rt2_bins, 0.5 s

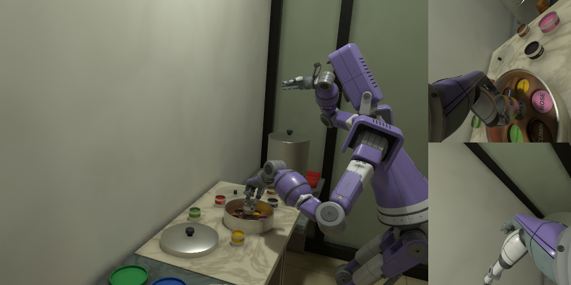R 500 -290 548, 95 25 -17, 23 -97 -12, 96, tips 15 -12 123, 21 106 124, 4 106 125, -13 107 122. L 497 216 87, 27 22 -94, -63 78 0, 29, tips 15 -16 124, 15 -75 125, 6 -45 63, -11 -43 56. Base. Camera 98 1574 744, 37 -89 -27, -92 -39 3

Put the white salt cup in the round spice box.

0 128 128 128 128 128 128 0 128 128 128 128 128 128 128 128 128 128 128 128 128 128 99 129 127 128 220 128 128 128 128 128 128 128 128 128 128 128 128 128 128 128
